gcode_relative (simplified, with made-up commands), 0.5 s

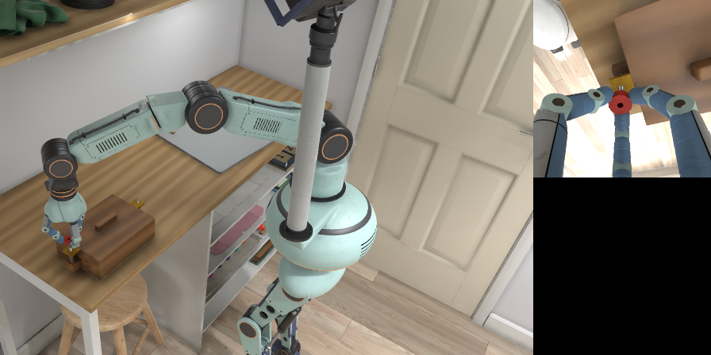R 388 566 120, 0 1 -100, -72 -69 0, 19, tips 0 -19 146, 14 8 146, -15 9 146. Base. Camera -456 1164 1115, 37 -71 -60, -83 -54 13

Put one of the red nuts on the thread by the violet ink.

G91 G1 X-0.1 Y0.2 Z-12.0 A0.0 B0.0 C0.0 S4.8
